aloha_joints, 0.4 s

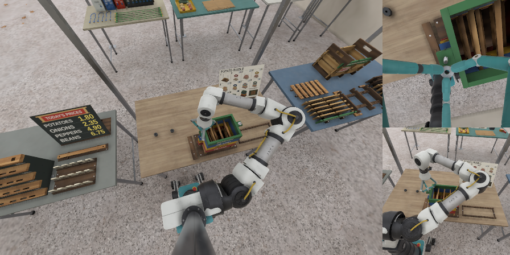R joints 127 55 -106 118 -69 91 18, 400 -178 288, 0 0 -100, -74 -67 0, 16, tips 0 -11 166, 14 8 167, -14 8 168. Torso joints 309. Base. Camera 95 -25 1053, 42 -11 -90, -26 -97 0
[2.209, 0.961, -1.854, 2.057, -1.207, 1.594, 0.321, 0.09, 0.000, -0.011, 0.166, 0.014, 0.008, 0.167, -0.014, 0.008, 0.168, 0.309, 0.000, 0.000, 0.000]

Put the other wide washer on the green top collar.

[2.174, 0.957, -1.867, 2.047, -1.243, 1.568, 0.311, 0.01, 0.000, 0.000, 0.159, -0.004, 0.000, 0.157, 0.004, -0.001, 0.157, 0.309, 0.000, 0.000, 0.000]
